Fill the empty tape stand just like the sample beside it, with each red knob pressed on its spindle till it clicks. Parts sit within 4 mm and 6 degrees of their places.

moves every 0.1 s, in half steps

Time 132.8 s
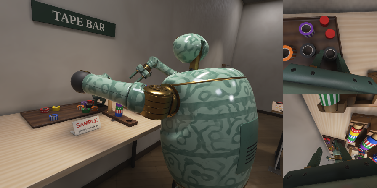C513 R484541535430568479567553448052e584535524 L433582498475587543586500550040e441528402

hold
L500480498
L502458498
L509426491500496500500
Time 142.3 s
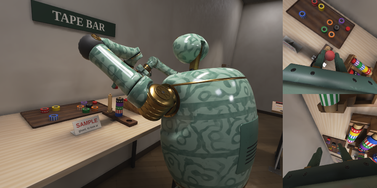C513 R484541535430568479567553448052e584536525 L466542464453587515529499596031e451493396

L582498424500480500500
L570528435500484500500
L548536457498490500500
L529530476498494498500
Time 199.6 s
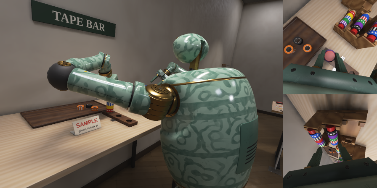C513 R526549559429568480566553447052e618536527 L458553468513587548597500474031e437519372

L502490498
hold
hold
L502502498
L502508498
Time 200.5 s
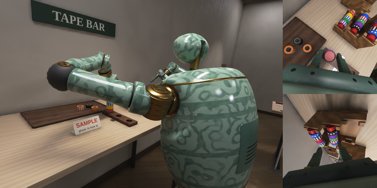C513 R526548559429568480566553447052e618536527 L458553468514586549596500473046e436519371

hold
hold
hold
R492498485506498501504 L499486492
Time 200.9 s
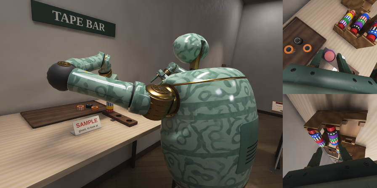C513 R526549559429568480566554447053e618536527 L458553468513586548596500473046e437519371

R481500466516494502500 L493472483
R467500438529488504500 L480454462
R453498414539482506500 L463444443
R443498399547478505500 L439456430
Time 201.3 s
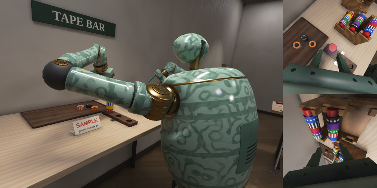C513 R518549545428569489568566468056e620538526 L452543459513586549596500473046e437517365

R440498393549476505500 L424476424498500500500
R438500394551476503500 L425488430
R440498393551476503500 L437490440
R440498393551476501500 L456494458
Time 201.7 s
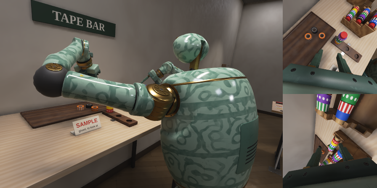C513 R505549522428569504569572507056e614537527 L438540445514586549596500473046e439520353

R440498393548476499500 L474496473
R441498395548476497500e415460498 L488498488
R441498395550476497500e404450490 Le503494495
R440498393552476495500e394444479 L500498500
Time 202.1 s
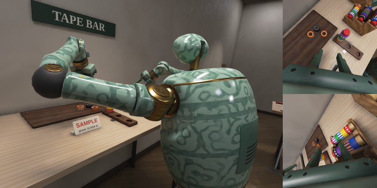C513 R492549500428567517566560544056e596529527 L435540443513587548596500473046e440520350

R440496393550478495500e386438464
R440496393549478493500
R442498393549478491500
R442496393549480489500
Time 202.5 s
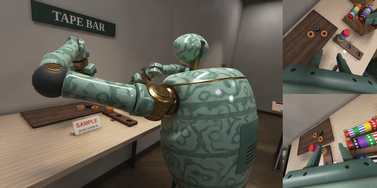C513 R479549477428563530560534573056e571515516 L435540443513587548596500473046e440520350

R443498397549480489500e396418392
R444516417545482488500e418428393
R452532444539484488500e438452406
R466536475525490492500e459484441
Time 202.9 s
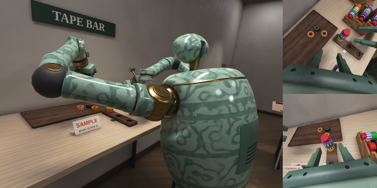C513 R467553462430558541552503585056e552501495 L435540443513587548596500473046e440520350

R481528497512494496500e480502477
R494516503504496499500e493508497
hold
R502498500500500500500
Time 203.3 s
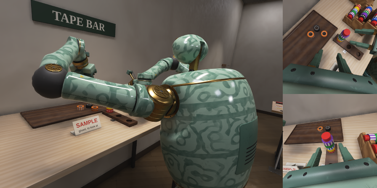C513 R466557462429557542551500586056e550502491 L435540443513587548596500473046e440520351

hold
hold
R500500500
hold
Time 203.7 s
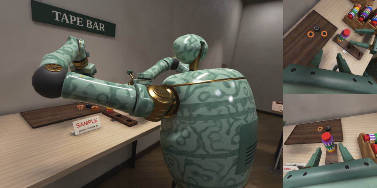C513 R466556462429557542551500586056e550501491 L435540443513587548596500473046e440520350

hold
hold
R492512503
R481528507
R467540513
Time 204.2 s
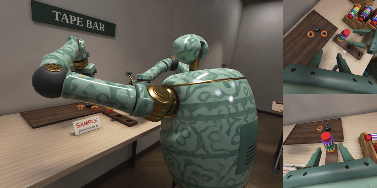C513 R464559463430557542551500586056e548504491 L435540443513587548596500473046e440520350

R460542516
R466534517
R478522513
R491510507
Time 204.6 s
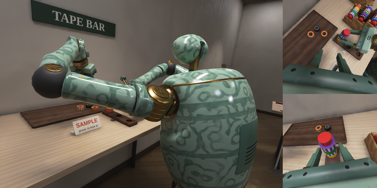C513 R456567466430557542551500586056e545511491 L435540443513587548596500473046e440520351

hold
hold
R500498498500500500478
L502500500
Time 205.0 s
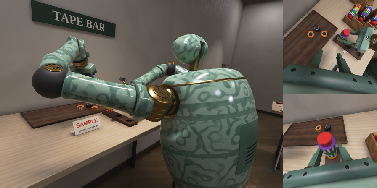C513 R456567467429557542551500586041e545511491 L435540443513587548596500473046e440520351

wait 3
R502500500500500500492
hold
hold
R502482500
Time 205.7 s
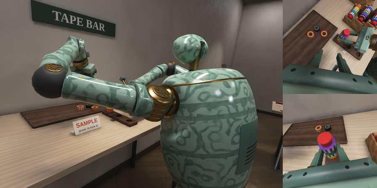C513 R456567467429557542551500586041e545511491 L435540443513587548596500473046e440520350

R502460500
R502426502
R505400505496502501500
R522394523486506504500
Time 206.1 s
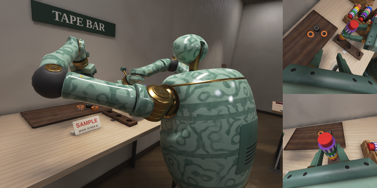C513 R457550467430558541552502586041e548504492 L435540443513587548596500473046e440520350

R541408545475510506500
R560444568461514508500
R575478584453520509500
R582498591449522507500e598538591
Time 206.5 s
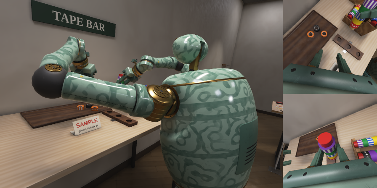C513 R470540482430565531560529574041e564503507 L435540443513587548596500473046e440520350

R582504591448524505500e605546582
R583506589448524503500e607552570
R583508589448526503500e609554557
R584508591448526501500
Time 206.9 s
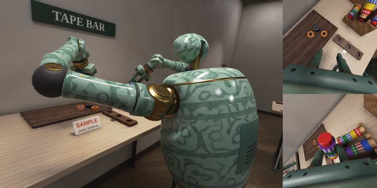C513 R487541501432572516569555546041e587514522 L435540443513587548596500473046e440519350

R584508591447528499500
R582506591447528497500
R583506589449528495500
R583506589449528493500
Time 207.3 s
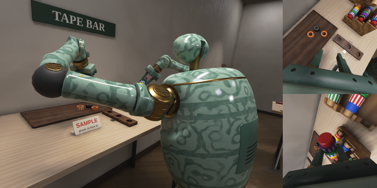C513 R505542521435576501576565508041e607523527 L435540443513587548596500473046e440520350

R583506589450528491500
R581508587450528491500
R581514585450530489500
R573540574450530487500
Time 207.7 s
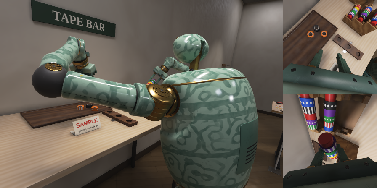C513 R522545539439578485578555469041e619528526 L435540443513587548596500473046e440520350

R559568560451528485500
R538584537460524486500
R518584516472518490500
R508564503485510494500
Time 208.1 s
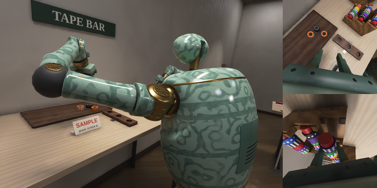C513 R529562546442577473575536444041e623535526 L435540443513587548596500473046e440520350

R504538499492506497500
R502516498
hold
hold
hold
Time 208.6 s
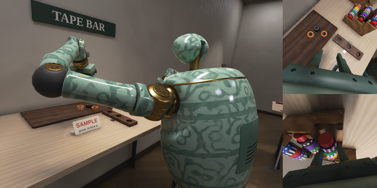C513 R529565546442577472574534442041e623537526 L435540443513587548596500473046e440520350

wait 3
R505508503498500500500
R509520507
R509528505
R504528501
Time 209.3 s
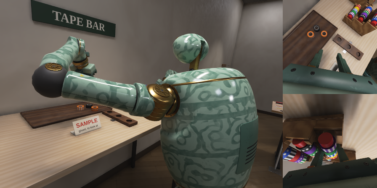C513 R530569547442576471574534442041e624539526 L435540443513587548596500473046e440520350

R502526500
R500520500
R500512498
hold
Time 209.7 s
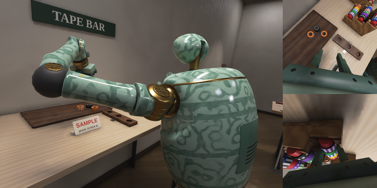C513 R530574547442576471574534442041e624541526 L435540443513587548596500473046e440520350

hold
R502498500
hold
hold
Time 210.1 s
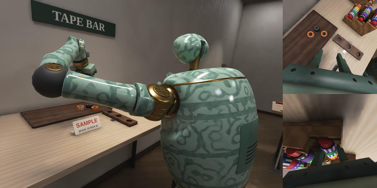C513 R530574547442576471574534442041e624541525 L435540443513587548596500473046e440520350

R500498500500500500512
hold
hold
R502500498
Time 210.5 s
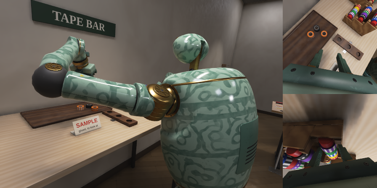C513 R530574548442577471574534442053e624541526 L435540443513587548596500473046e440520350

R502498500
R508488503
R517476508
R528458512
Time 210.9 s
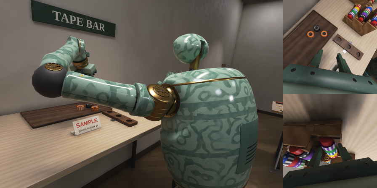C513 R532572548442576471574534442053e625540525 L435540443513587548596500473046e440520350

R535442515
R528424514e508462499
R518418510
R511420505
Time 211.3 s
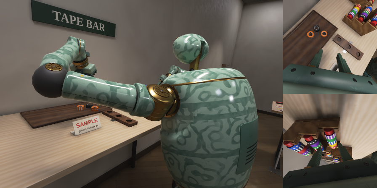C513 R538557551442576471574534442053e627533525 L435540443513587548596500473046e440520350

R508428503500500500518
R506448501
R504468499
R502486500
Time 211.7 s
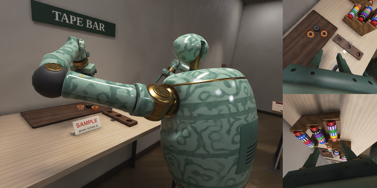C513 R539546552442577471574534442071e625528525 L435540443513587548596500473046e440520350

hold
R500498500
hold
hold
